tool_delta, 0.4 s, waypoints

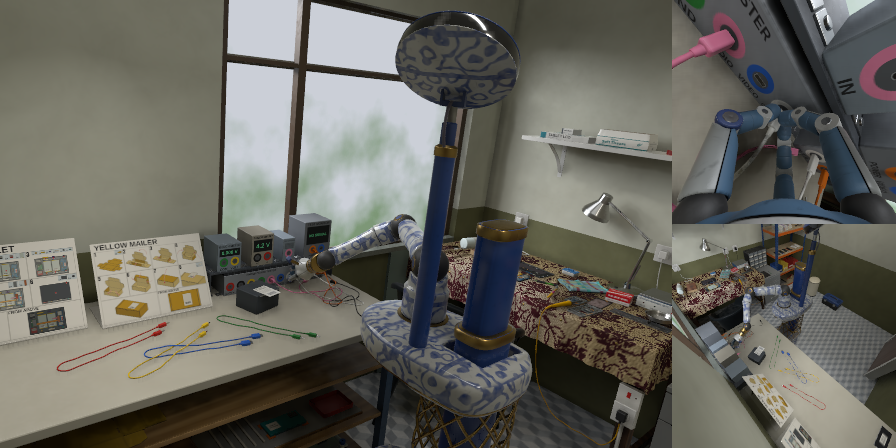R -119 771 1988, -55 53 64, 53 -37 76, 2, tips 0 -13 145, 0 1 140, -11 6 144. Base. Camera 818, 2 26 97, 100 -9 0

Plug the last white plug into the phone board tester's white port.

R502501508500500500505t500518490i489493491m522486484 B500500500
